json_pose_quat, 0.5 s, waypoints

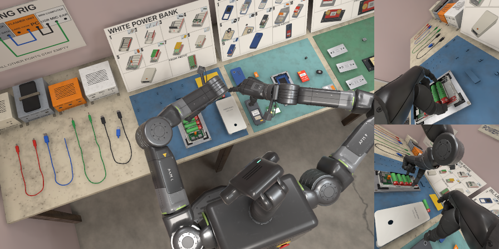R 485 -161 100, 20 17 -97, 74 62 26, 60, tips 15 -4 125, 15 98 126, 6 44 74, -10 40 66, -21 39 60. L 512 53 42, 0 -1 -100, 1 -100 1, 44, tips 15 -5 125, 15 -84 125, 7 -45 63, -9 -43 56, -22 -41 51. Base. Camera 55 209 1279, 32 -10 -94, -34 -94 -1
{"right": {"position": [0.485, -0.161, 0.100], "rotation": [0.053, 0.418, 0.899, 0.119], "gripper": 0.060, "thumb": [0.015, -0.004, 0.125], "index": [0.015, 0.098, 0.126], "middle": [0.006, 0.044, 0.074], "ring": [-0.010, 0.040, 0.066], "little": [-0.021, 0.039, 0.060]}, "left": {"position": [0.512, 0.053, 0.042], "rotation": [0.004, 1.000, 0.003, 0.000], "gripper": 0.044, "thumb": [0.015, -0.005, 0.125], "index": [0.015, -0.084, 0.125], "middle": [0.007, -0.045, 0.063], "ring": [-0.009, -0.043, 0.056], "little": [-0.022, -0.041, 0.051]}, "base": [0.000, 0.000, 0.000]}

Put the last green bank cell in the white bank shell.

{"right": {"rotation": [0.054, 0.418, 0.899, 0.118], "thumb": [0.014, -0.005, 0.124], "index": [0.015, 0.098, 0.125]}, "left": {"position": [0.510, 0.066, 0.088], "rotation": [-0.001, 0.998, -0.058, 0.001], "gripper": 0.050, "thumb": [0.015, -0.003, 0.125], "index": [0.016, -0.091, 0.125], "middle": [0.007, -0.044, 0.072], "ring": [-0.010, -0.040, 0.065], "little": [-0.022, -0.039, 0.056]}}
